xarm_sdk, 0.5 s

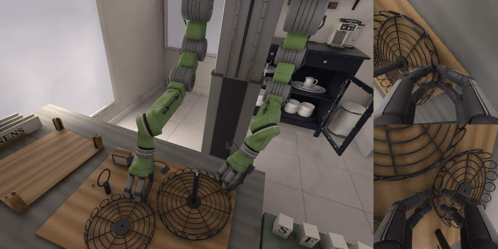R 638 -172 30, 42 2 -91, 91 4 42, 19, tips 18 -16 146, 18 19 146, -18 17 147, -18 -17 147. L 479 90 33, 30 -28 -91, -66 62 -42, 0, tips 18 7 146, 18 -6 146, -18 -6 146, -18 8 146. Base. Camera 946 89 614, -77 -26 -59, -36 93 6
right.set_servo_cartesian([638.4, -171.6, 29.7, 155.4, 0.0, 92.5])
right.set_gripper_position(127)
right.move_thumb(17.9, -16.2, 146.4)
right.move_index(18.4, 18.7, 146.3)
right.move_middle(-18.4, 17.1, 146.5)
right.move_ring(-18.4, -16.7, 146.5)
left.set_servo_cartesian([478.9, 90.3, 33.1, -155.4, 0.0, -133.0])
left.set_gripper_position(0)
left.move_thumb(18.1, 7.4, 145.5)
left.move_index(18.4, -6.5, 145.6)
left.move_middle(-18.4, -6.4, 145.7)
left.move_ring(-18.4, 8.0, 146.2)
base.move(0.0, 0.0, 0.0)

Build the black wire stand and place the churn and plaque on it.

right.set_servo_cartesian([638.2, -171.0, 27.2, 155.3, 0.0, 92.5])
right.set_gripper_position(31)
right.move_thumb(18.6, -8.3, 146.3)
right.move_index(18.4, 11.3, 146.3)
right.move_middle(-18.4, 7.8, 146.6)
right.move_ring(-18.4, -7.5, 146.6)
left.set_servo_cartesian([478.6, 90.2, 34.1, -154.9, 0.1, -133.1])
left.move_thumb(17.7, -4.4, 139.9)
left.move_index(18.4, 19.5, 128.7)
left.move_middle(-18.4, 19.4, 129.7)
left.move_ring(-18.4, -10.9, 137.4)
base.move(0.1, 0.0, 0.0)
